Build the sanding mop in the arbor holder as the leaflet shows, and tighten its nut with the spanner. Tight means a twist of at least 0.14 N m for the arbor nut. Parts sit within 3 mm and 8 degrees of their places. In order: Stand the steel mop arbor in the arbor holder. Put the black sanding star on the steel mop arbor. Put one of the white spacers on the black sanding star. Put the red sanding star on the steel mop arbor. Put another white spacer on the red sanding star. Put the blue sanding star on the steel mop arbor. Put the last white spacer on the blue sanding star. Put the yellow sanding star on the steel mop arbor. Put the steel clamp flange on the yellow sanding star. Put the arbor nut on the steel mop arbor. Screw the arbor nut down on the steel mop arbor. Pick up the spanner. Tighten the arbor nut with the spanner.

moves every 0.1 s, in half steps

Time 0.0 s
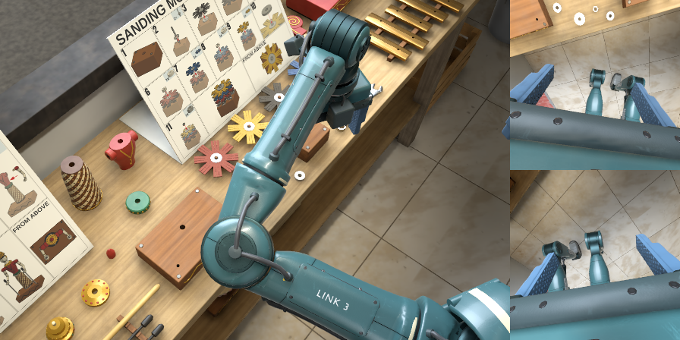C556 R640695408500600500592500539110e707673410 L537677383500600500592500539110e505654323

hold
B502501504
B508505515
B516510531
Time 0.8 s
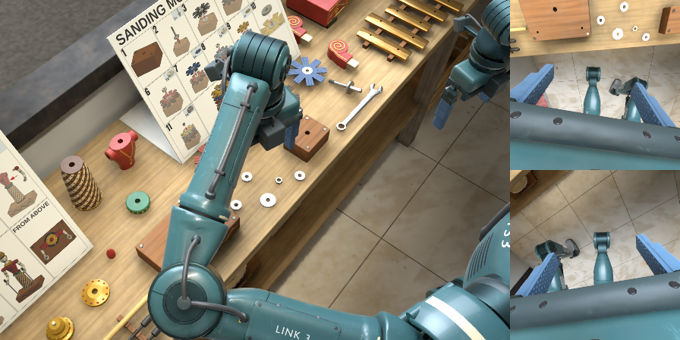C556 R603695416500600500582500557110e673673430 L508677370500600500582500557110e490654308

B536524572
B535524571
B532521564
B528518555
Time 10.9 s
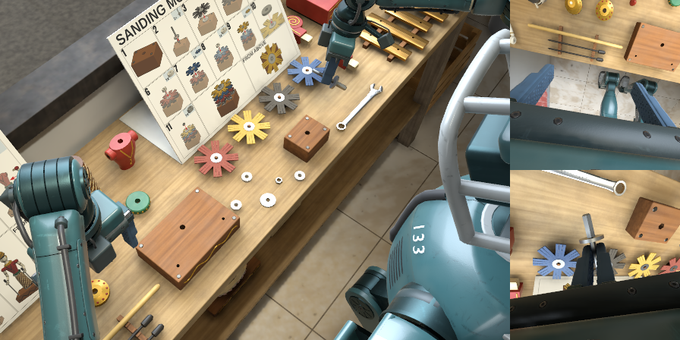C556 R549718455474595484485480403006e633659448 L457677325500600500563500577110e477649258

R469478435497470564500
R469476433497470566500
R471476431495470566500
R473474432495470564500
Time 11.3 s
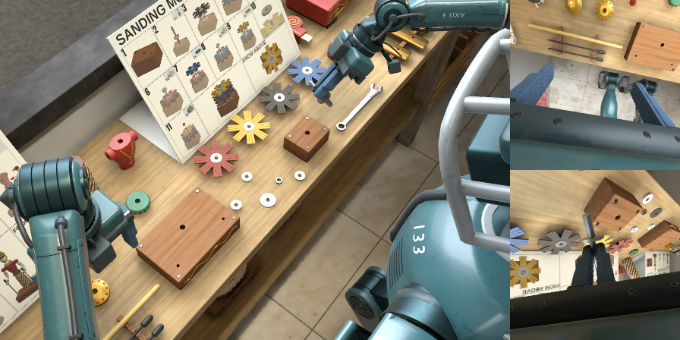C556 R543712440438573473518479404006e649663444 L457677325500600500563500577110e477649258

R475472434497472564500
R478474438497472564500
R483484449496474560500
R487494462497478552500
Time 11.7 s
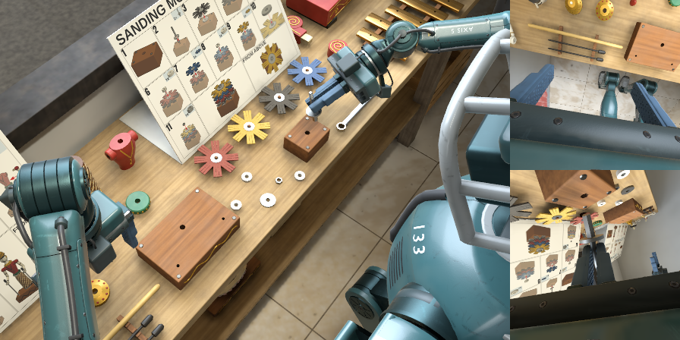C556 R538708428419540458543492410006e654668442 L457677325500600500563500577110e477649258

R491510477499486538500
R494522485499490524500
R497520492500494512500
R501508496501498506500
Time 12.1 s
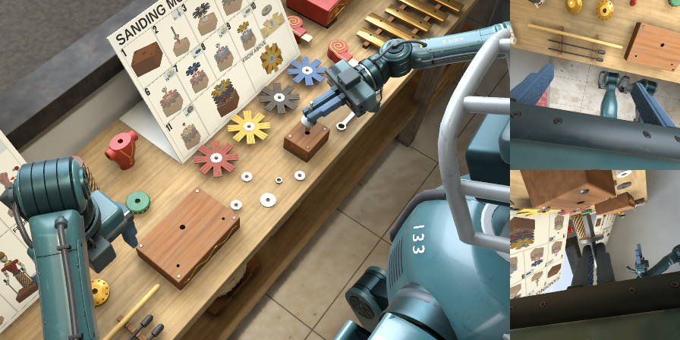C556 R537711426416527452549500413006e653673442 L457677325500600500563500577110e477649258

R500502498
hold
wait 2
R500502500
R502506500
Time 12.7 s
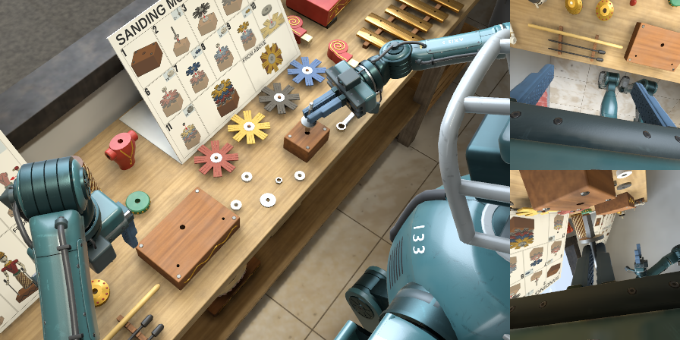C556 R537711425416526452549500413006e653673442 L457677325500600500563500577110e477649258

R504510503
R503510505
R502510502502500502500
R500510500
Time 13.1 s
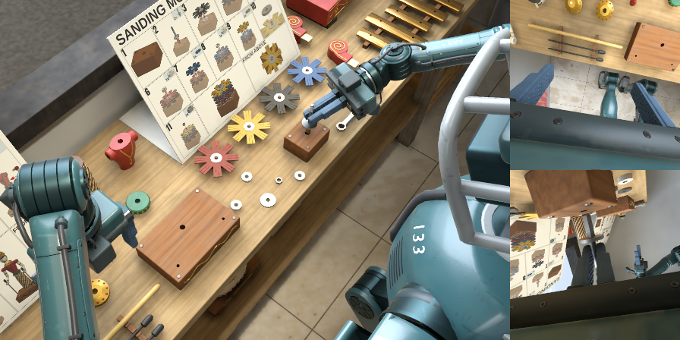C556 R538713426416526452550501413006e653674442 L457677325500600500563500577110e477649258

R500510500
R500510500
R500512500
R500512500
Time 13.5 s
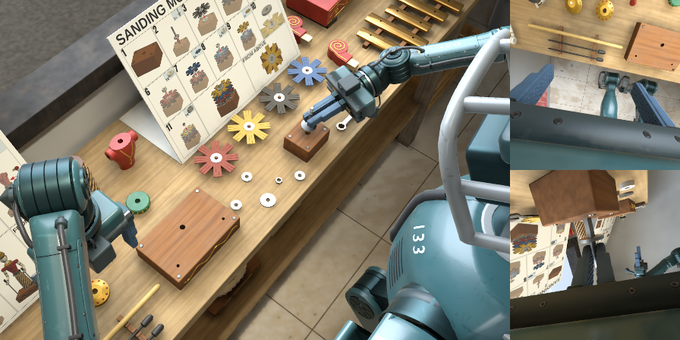C556 R537715426416526453549502413006e652675442 L457677325500600500563500577110e477649258

R500510500
R500510500
R502512500
R502512500
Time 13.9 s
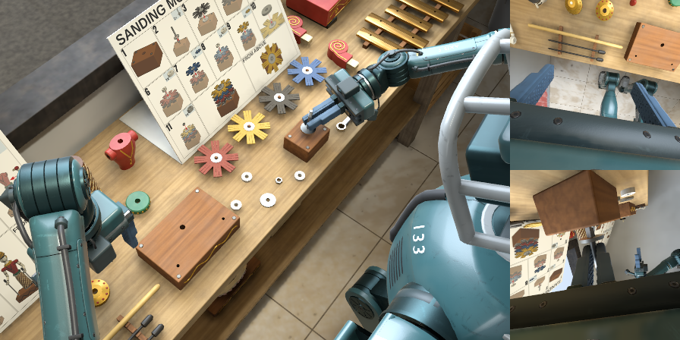C556 R537718426416526453549501413006e652676442 L457677325500600500563500577110e477649258

R500510500
R500510498
R500512498
R500512500
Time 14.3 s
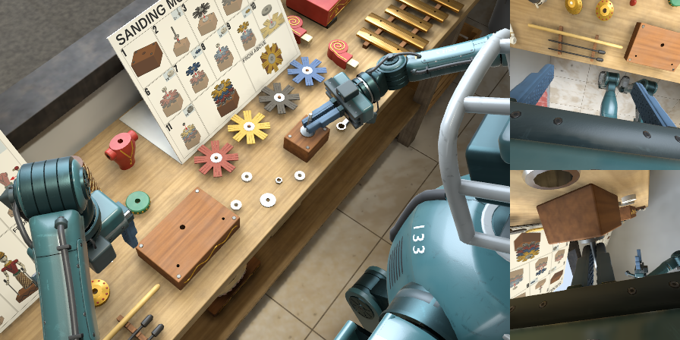C556 R537720426416526453549502413006e651677442 L457677325500600500563500577110e477649258

hold
R502504500
hold
hold
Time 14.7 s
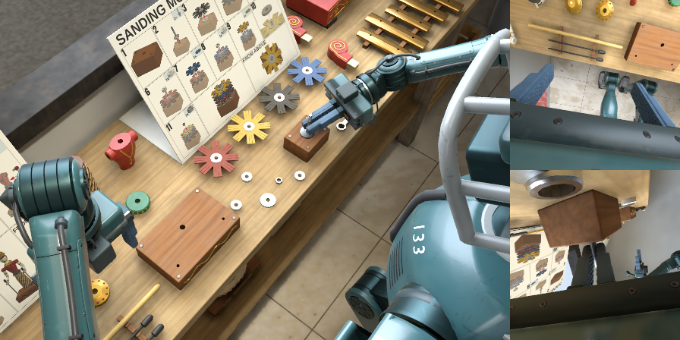C556 R537721426416525453549501413006e651677442 L457677325500600500563500577110e477649258

R500500500
hold
hold
hold
R500500500500500500517
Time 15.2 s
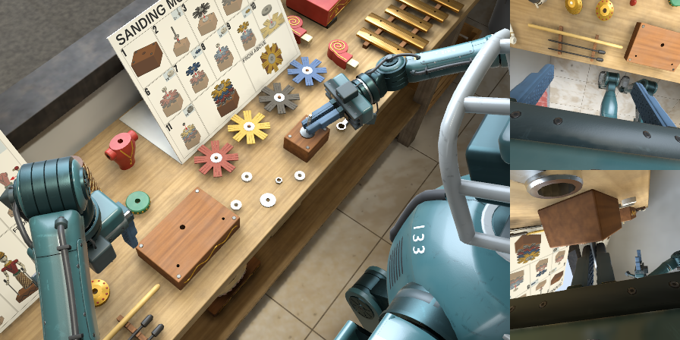C556 R537721426416526453549501413006e651677442 L457677325500600500563500577110e477649258

hold
hold
hold
R500498500504496499540
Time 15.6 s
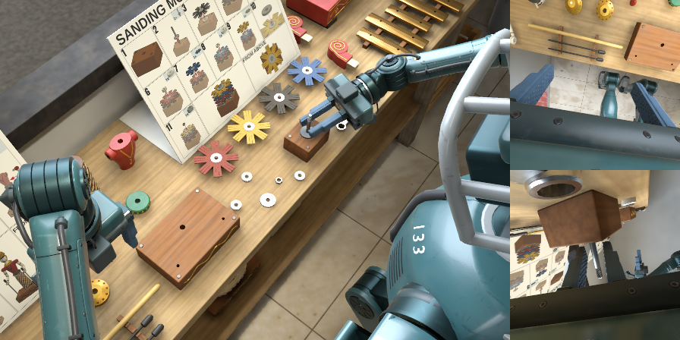C556 R537721426416526453549501413023e651677442 L457677325500600500563500577110e477649258

R500498498513490494540
R501494496524480487540
R501488494535470483540
R501486496543466478540
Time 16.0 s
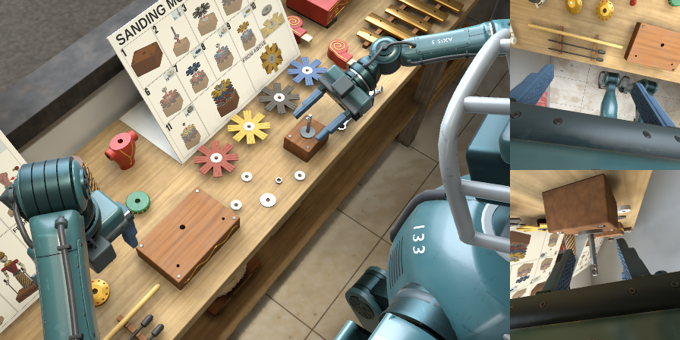C556 R538720425426541447562510422059e648674444 L457677325500600500563500577110e477649258

R503484496548464476540
R502484498548462474533
R504484503548462474500
R503482505548462476500
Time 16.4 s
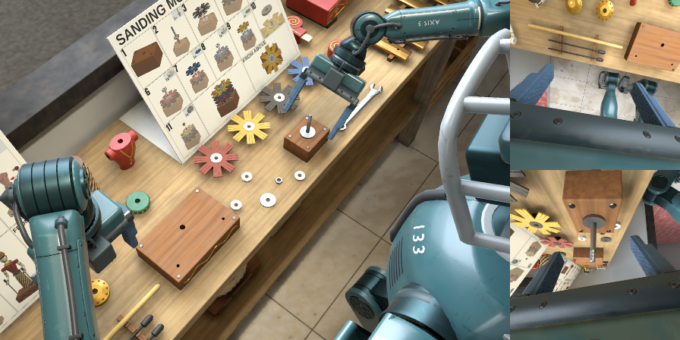C556 R538716425454574451585520451100e638667447 L457677325500600500563500577110e477649258

R504480503548462476500
R501480504548464476500
R501478506548464476500e433452503
R503478506548462476500
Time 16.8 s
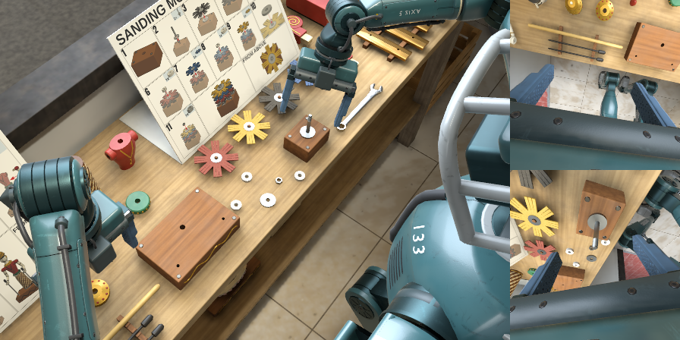C556 R539712426478592469596516479101e625659449 L457677325500600500563500577110e477649258

R501476506548462476500
R501478506541466477500
R499482506532474484500
R499490504521484491500
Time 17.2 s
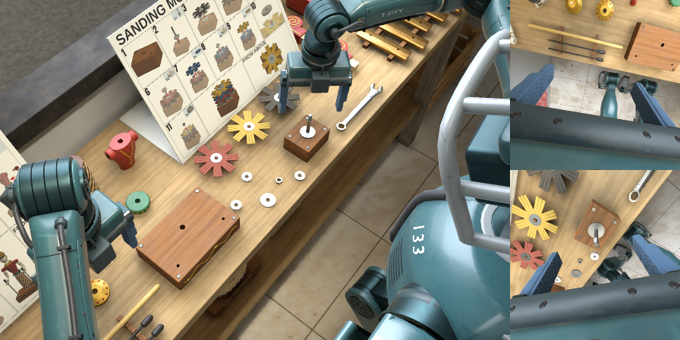C556 R539707427498600497600502508101e612651448 L457677325500600500563500577110e477649258

R500496500511492493500
R500498500
hold
hold
hold
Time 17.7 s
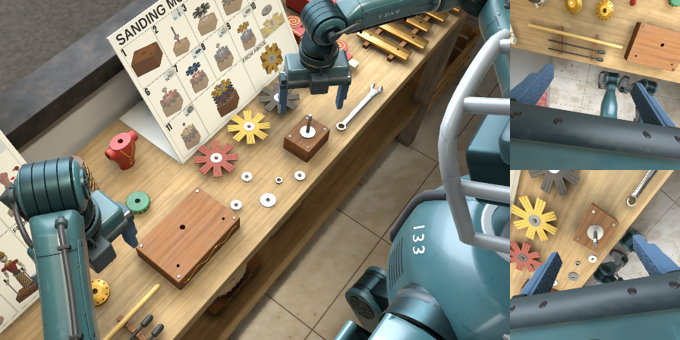C556 R539706427500600500599499510101e610650447 L457677325500600500563500577110e477649258

R492502517
R483504538
R469506564
R458508585
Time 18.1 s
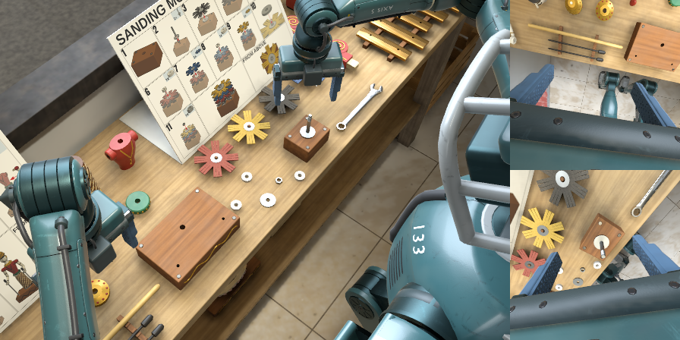C556 R535707435501600500599500510101e608651447 L457677325500600500563500577110e477649258

R455516595
R455530591e461514493
R466558570e465520493
R478578543e476534497
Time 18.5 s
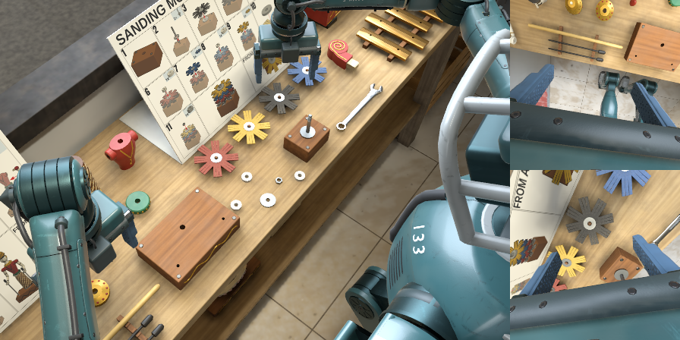C556 R527714453501600499600499510101e600654446 L457677325500600500563500577110e477649258

R491572521e486536500
R495550507e496520499
R498526502e500512500
R500510502e502504500
